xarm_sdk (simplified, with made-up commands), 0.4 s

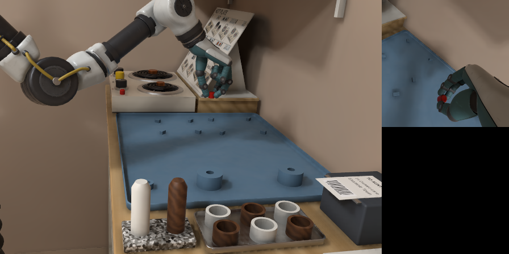R 578 -376 143, 2 1 -100, 90 -43 1, 8, tips 15 35 124, 24 59 125, 6 59 125, -10 43 56, -22 42 51. Base. Camera -119 -1037 369, 66 68 -32, 73 -68 6
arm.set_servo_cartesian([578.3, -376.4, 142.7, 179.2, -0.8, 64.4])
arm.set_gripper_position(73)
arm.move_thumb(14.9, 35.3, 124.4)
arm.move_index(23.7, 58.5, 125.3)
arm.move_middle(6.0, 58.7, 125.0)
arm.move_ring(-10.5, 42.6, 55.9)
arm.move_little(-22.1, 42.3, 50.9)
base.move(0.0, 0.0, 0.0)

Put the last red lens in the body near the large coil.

arm.set_servo_cartesian([577.2, -377.0, 143.1, 179.2, -0.8, 64.4])
arm.set_gripper_position(0)
arm.move_thumb(16.0, 43.2, 121.7)
arm.move_index(22.8, 54.3, 124.0)
arm.move_middle(5.9, 55.5, 123.7)
arm.move_ring(-10.7, 42.9, 55.6)
arm.move_little(-21.5, 41.8, 51.2)
base.move(2.7, 2.2, 1.3)
